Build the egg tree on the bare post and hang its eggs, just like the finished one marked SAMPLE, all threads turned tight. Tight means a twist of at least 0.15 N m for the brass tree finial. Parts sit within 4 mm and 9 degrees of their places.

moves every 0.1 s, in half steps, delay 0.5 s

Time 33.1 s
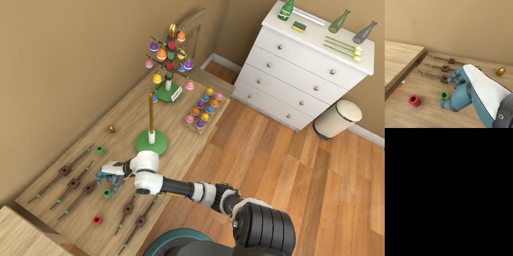C557 R451702300471584454416500554032t515514624i515579625m506543574r490540566l479539560e563684287

R409510554
R416508550
R427506544
R447504534
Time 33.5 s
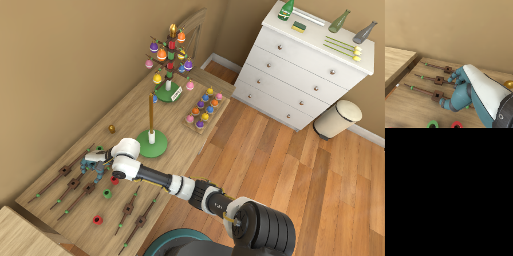C557 R433705311471584453416501554032t515514624i515579625m506543574r490540566l479539560e543682289

R468502521
R485500508
hold
hold
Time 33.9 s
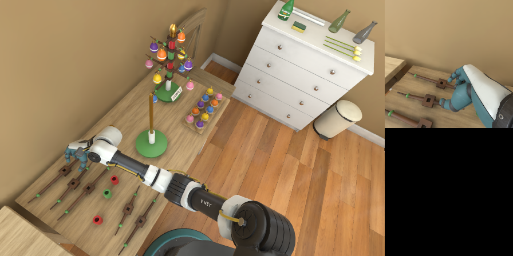C557 R415707322471583453416501554032t515514624i515579625m506543574r490540566l479539560e522674291

hold
hold
hold
R503494497
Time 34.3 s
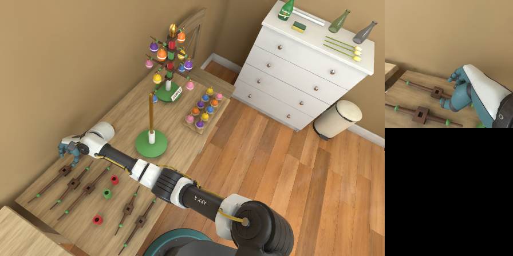C557 R408709326471584454416501554032t515514624i516579625m506543574r490540566l479539560e511667292

hold
R504494499
hold
hold
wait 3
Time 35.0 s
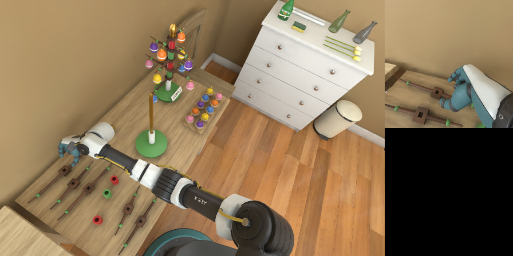C557 R409708326471584454416500554032t515514624i515579625m506543574r490540566l479539560e512667292

hold
R499504493
R494512487
R489526478
R485534474
R486540472
R486536475
R491528481
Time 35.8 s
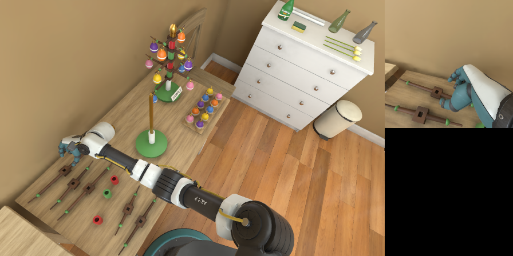C557 R409709326470584454416500554032t515514624i515579625m506543574r490540566l479539560e511667292

R494516484
R499506493503500500500
hold
hold
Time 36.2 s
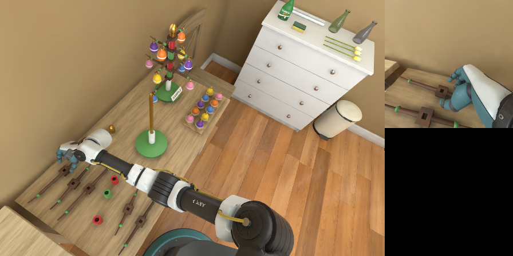C557 R405717321471584454416500554032t515514624i515579625m506543574r490540566l479539560e507666287

R502496496
hold
hold
Rt500505500i500495500
